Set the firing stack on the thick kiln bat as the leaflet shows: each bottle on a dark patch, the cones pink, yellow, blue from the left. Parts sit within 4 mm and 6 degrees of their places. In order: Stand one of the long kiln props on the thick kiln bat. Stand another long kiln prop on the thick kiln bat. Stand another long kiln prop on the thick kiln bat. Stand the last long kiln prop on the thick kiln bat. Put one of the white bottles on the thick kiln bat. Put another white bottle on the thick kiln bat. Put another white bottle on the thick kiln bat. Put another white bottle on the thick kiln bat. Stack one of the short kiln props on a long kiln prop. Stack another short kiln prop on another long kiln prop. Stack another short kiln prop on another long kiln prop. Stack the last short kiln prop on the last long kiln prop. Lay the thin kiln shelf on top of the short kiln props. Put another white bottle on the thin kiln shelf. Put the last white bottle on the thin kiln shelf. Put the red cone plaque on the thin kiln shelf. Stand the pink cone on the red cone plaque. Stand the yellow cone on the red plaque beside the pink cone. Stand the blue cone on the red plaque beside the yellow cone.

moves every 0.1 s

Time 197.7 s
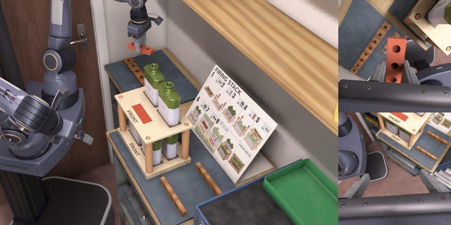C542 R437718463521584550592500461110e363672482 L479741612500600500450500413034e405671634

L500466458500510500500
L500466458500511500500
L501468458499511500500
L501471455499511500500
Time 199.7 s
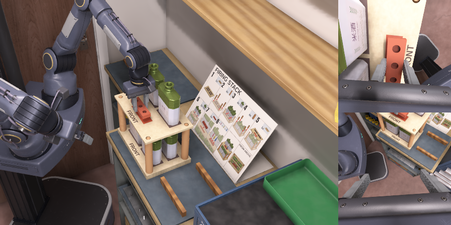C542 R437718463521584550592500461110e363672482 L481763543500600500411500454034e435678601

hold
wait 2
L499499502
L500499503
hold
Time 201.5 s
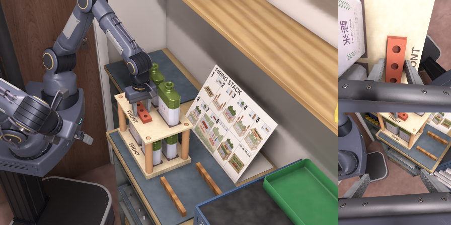C542 R437718463521584550592500461110e363672482 L482770545500600500411500455044e437679600

hold
hold
hold
L498484503500499500500
L496469506500498500500
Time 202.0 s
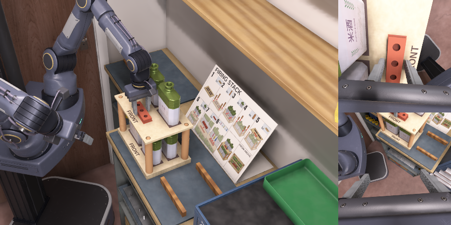C542 R437718462521584550592500461110e363672482 L482766545500600500411500454043e436678601

L488461514500495500500
L480462524500491500500
L475470534500487500500
L473482542500484500496
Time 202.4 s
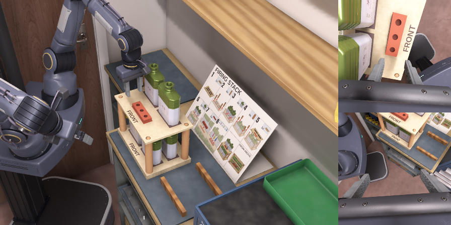C542 R437718463521584550592500462110e363672482 L474752556501600500419501441043e425673612

L475497545500482501500
L477507547500481501500
L483516548500482500500
L487521547500482500496
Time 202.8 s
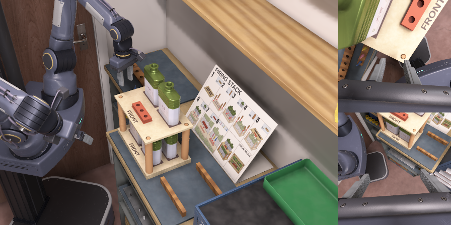C542 R437718463521584550592500462110e363672482 L465756576501600499438500421037e412671626

L492526547500482500496
L497529544500483500496
L500533541500485501496
L503537539501486500496
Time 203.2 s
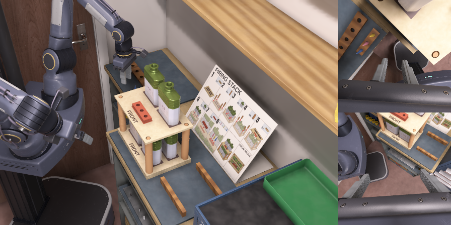C542 R437718463521584550592500462110e363672482 L464768593500600499457499410031e407671632

L506538537501486500496
L509537536500486500500
L511537537500487500500
L513537536500487499500
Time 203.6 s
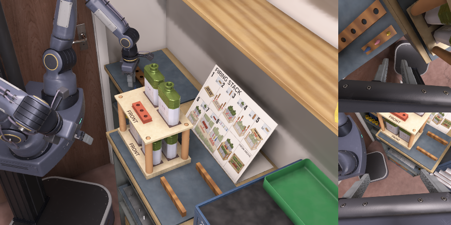C542 R437718463521584550592500461110e363672482 L469787611499600499479499402027e415672630

L515536535500488499500
L516536533501488500500
L512531523501492500500
L507525514500495499500
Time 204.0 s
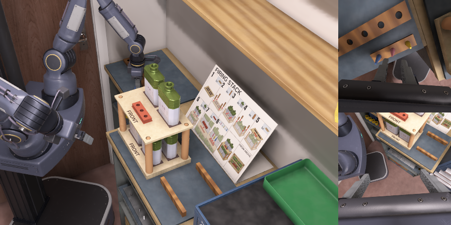C542 R437718463521584550592500461110e363672482 L475801622499600500493500400027e430677628

L503513507
L500504502
hold
hold
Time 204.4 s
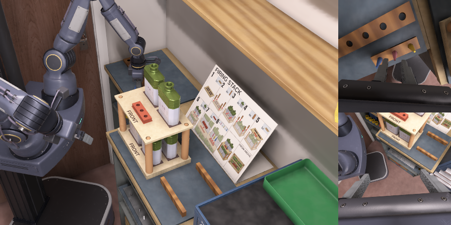C542 R437718463521584550592500462110e363672482 L475804623500600500495500400027e433679628

hold
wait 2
L500499499
hold
hold
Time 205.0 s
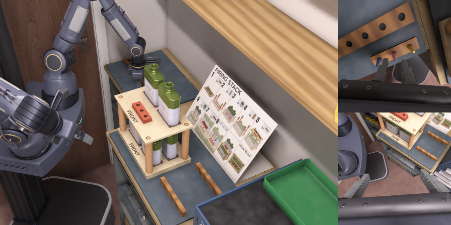C542 R437718463521584550592500461110e363672482 L476804623500600500495500400027e433679628

hold
L499513501
L499526501
L499532500
